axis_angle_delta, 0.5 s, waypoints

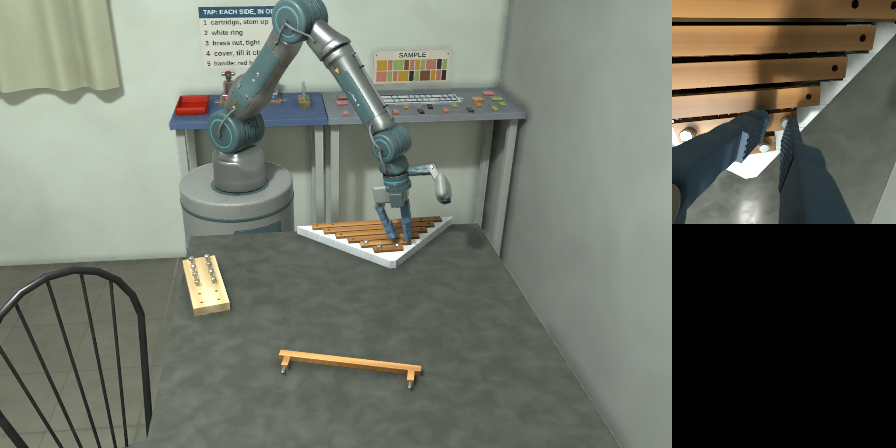R 526 255 798, 12 13 -98, 64 75 18, 19. Base. Camera 1700 -596 1584, -78 43 -46, 48 88 0

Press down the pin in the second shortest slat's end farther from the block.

position: -0.2 -0.2 -0.2; rotation: -0.74 0.66 0.10 0.3
base: 0.0 0.0 0.0
